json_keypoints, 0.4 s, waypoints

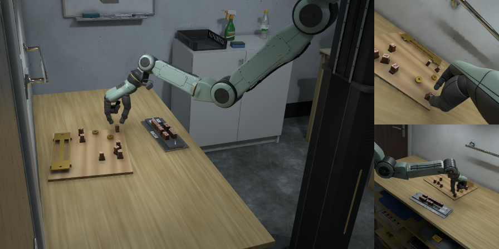R 646 -401 62, 5 0 -100, 100 -1 5, 10, tips 20 36 149, 20 77 151, 8 52 89, -13 48 80. Base. Camera 795 1110 774, -26 -86 -43, -96 26 4
{"arm": {"points": [639.6, -401.6, 182.2, 631.1, -401.2, 61.6, 660.9, -401.5, 63.2], "thumb": [19.6, 35.8, 148.9], "index": [20.4, 77.4, 150.6], "middle": [7.8, 52.1, 89.3], "ring": [-13.4, 48.5, 79.6]}, "base": [0.0, 0.0, 0.000]}

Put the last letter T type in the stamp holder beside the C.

{"arm": {"points": [637.3, -402.4, 164.4, 629.2, -402.4, 43.7, 659.7, -402.8, 45.5], "thumb": [18.9, 35.6, 148.9], "index": [20.3, 77.2, 150.5], "middle": [7.8, 52.3, 88.9], "ring": [-13.3, 48.2, 79.2]}}
